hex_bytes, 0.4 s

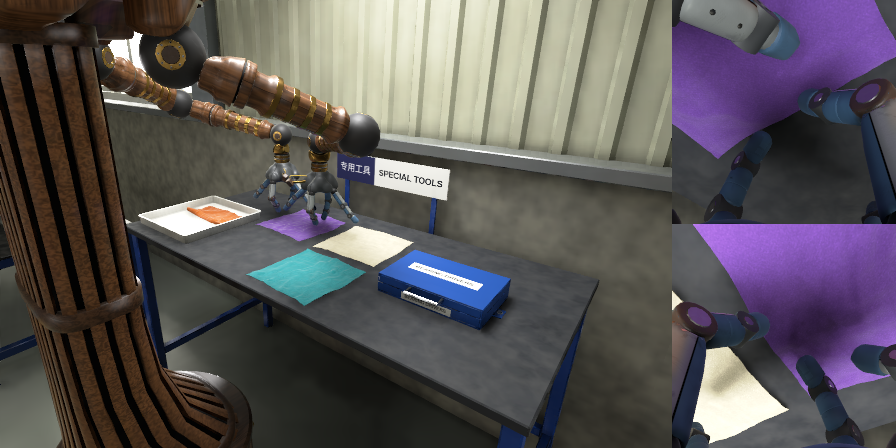R -55 523 1436, 0 100 0, 44 0 90, 42, tips 0 -31 179, 146 0 157, 0 31 179, -143 0 160. L -206 523 1574, 0 100 0, -53 0 -84, 42, tips 0 31 179, 146 0 157, 0 -31 179, -146 0 157. Base. Camera 579, 0 36 93, 100 -1 0

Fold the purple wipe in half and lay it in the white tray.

7FE7FD847800800800C8B8008008008008008008008008008008008008007FC842800800800C98800800800800800800800800800800800800800800800
